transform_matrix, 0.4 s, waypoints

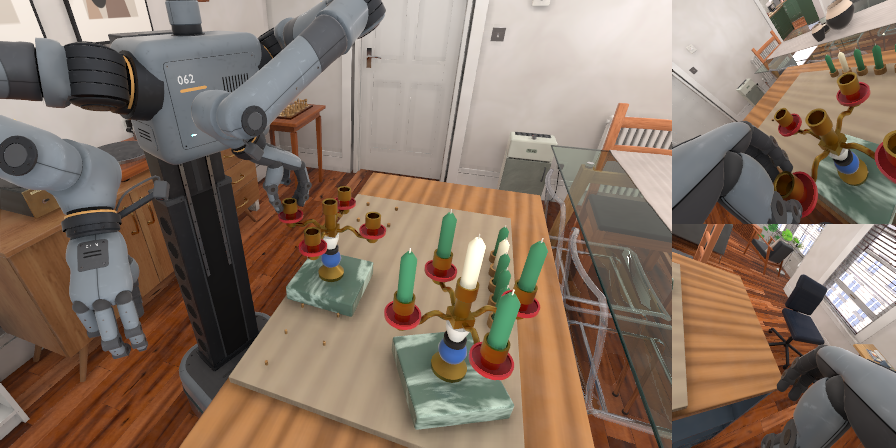R 417 -367 180, 0 1 -100, 88 -47 -1, 49, tips 16 14 123, 27 80 125, 6 80 124, -13 40 67. L 361 -23 216, 1 0 -100, -10 -99 0, 30, tips 16 -24 123, 26 -71 125, 6 -70 124, -14 -43 57. Base. Camera 869 -441 567, -57 63 -53, 75 67 -1
right matrix: 0.471 0.882 -0.003 0.417 0.882 -0.471 0.008 -0.367 0.006 -0.007 -1.000 0.180; gripper: 0.049; thumb: 0.016 0.014 0.123; index: 0.027 0.080 0.125; middle: 0.006 0.080 0.124; ring: -0.013 0.040 0.067
left matrix: 0.995 -0.102 0.013 0.361 -0.102 -0.995 -0.004 -0.023 0.013 0.003 -1.000 0.216; gripper: 0.030; thumb: 0.016 -0.024 0.123; index: 0.026 -0.071 0.125; middle: 0.006 -0.070 0.124; ring: -0.014 -0.043 0.057
base: 0.000 0.000 0.000

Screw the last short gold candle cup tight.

right matrix: 0.471 0.882 -0.004 0.417 0.882 -0.471 0.008 -0.366 0.005 -0.007 -1.000 0.180; thumb: 0.017 0.014 0.123
left matrix: 0.720 0.694 0.011 0.361 0.694 -0.720 -0.007 -0.022 0.003 0.013 -1.000 0.215; gripper: 0.032; thumb: 0.017 -0.023 0.123; index: 0.025 -0.070 0.125; middle: 0.006 -0.071 0.124; ring: -0.013 -0.040 0.065
